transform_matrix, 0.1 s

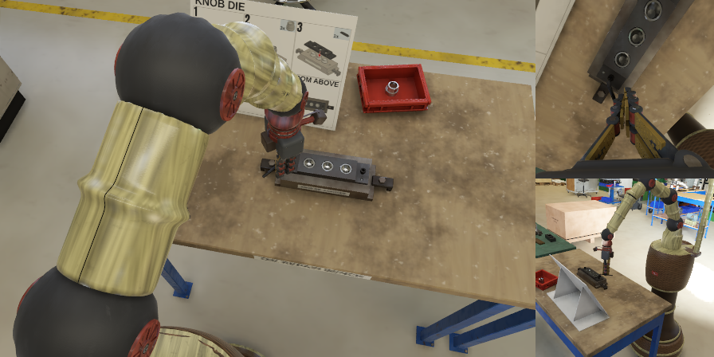R 589 -147 86, 0 0 -100, -84 -54 0, 0. Base. Camera 89 -196 968, 47 8 -88, 13 -99 -2
matrix: 0.537 -0.844 0.004 0.589 -0.844 -0.537 0.000 -0.147 0.002 -0.004 -1.000 0.086; gripper: 0.000
base: 0.000 0.000 0.000

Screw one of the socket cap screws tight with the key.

matrix: 0.530 -0.848 0.003 0.600 -0.848 -0.530 0.000 -0.130 0.001 -0.003 -1.000 0.085
